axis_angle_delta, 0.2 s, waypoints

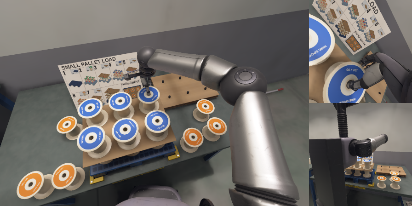R 541 69 257, -32 -16 -94, 88 31 -35, 52, tips 13 1 104, 17 67 105, 4 65 105, -12 64 103. Base. Camera 123 4 757, 57 4 -82, 7 -100 0

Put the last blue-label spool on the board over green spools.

position: 0.0 -0.1 2.0; gripper: 5.9; thumb: 0.0 -0.1 0.0; index: 0.0 0.5 0.0; middle: 0.0 0.6 0.0; ring: 0.0 0.7 0.0
base: 0.0 0.0 0.0
